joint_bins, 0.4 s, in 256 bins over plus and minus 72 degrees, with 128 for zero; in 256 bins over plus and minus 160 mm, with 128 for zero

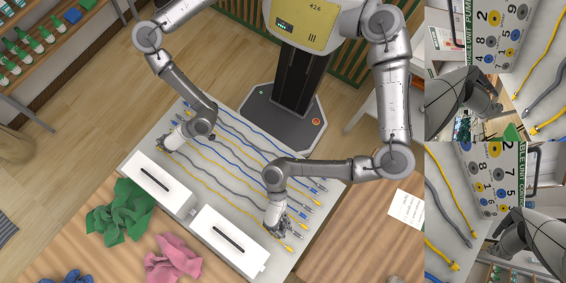R joints 72 42 -106 105 31 -98 84, 638 -255 100, -6 -71 -70, 100 -8 0, 9, tips 16 33 134, 17 68 136, 7 47 81, -11 43 72. L joints 57 48 -87 99 14 -89 61, 682 312 100, 5 71 -70, -100 7 0, 9, tips 16 -33 134, 17 -68 136, 7 -47 80, -11 -43 71. Torso joints 795. Base. Camera 852 228 1252, -25 -26 -93, -56 83 -8

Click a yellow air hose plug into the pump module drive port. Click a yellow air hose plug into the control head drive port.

122 125 126 111 123 141 125 22 128 128 128 128 128 128 128 128 128 128 128 128 125 124 127 106 125 146 126 22 128 128 128 128 128 128 128 128 128 128 128 128 128 128 128 128
